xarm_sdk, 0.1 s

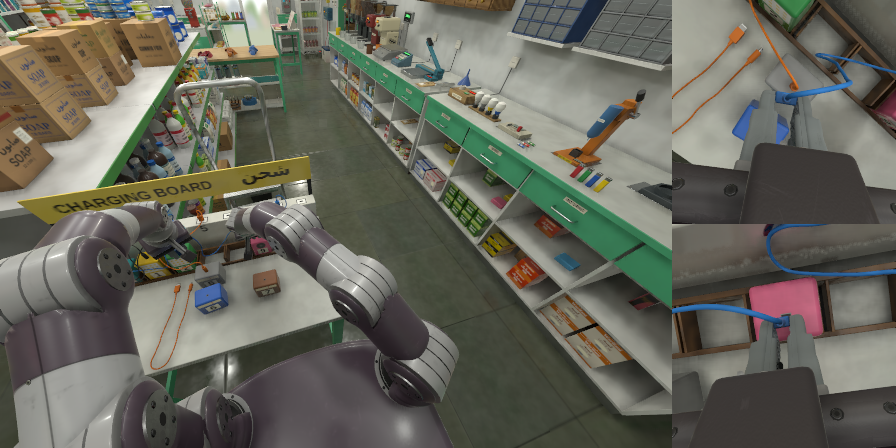R 612 113 128, 51 0 -86, 1 -100 0, 11. L 516 314 233, 33 20 -92, 51 -86 0, 16. Base. Camera 19 -21 780, 64 -19 -74, -29 -96 0
right.set_servo_cartesian([612.5, 112.8, 128.1, 179.8, -30.5, 0.7])
right.set_gripper_position(104)
left.set_servo_cartesian([515.7, 314.2, 233.4, -179.7, -22.6, 30.5])
left.set_gripper_position(145)
base.move(0.0, 0.0, 0.0)

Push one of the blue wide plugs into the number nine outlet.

right.set_servo_cartesian([612.7, 112.2, 128.7, 179.8, -30.5, 0.7])
right.set_gripper_position(3)
left.set_servo_cartesian([515.3, 314.1, 233.7, -179.7, -22.6, 30.5])
left.set_gripper_position(0)
base.move(0.0, -0.1, 0.0)
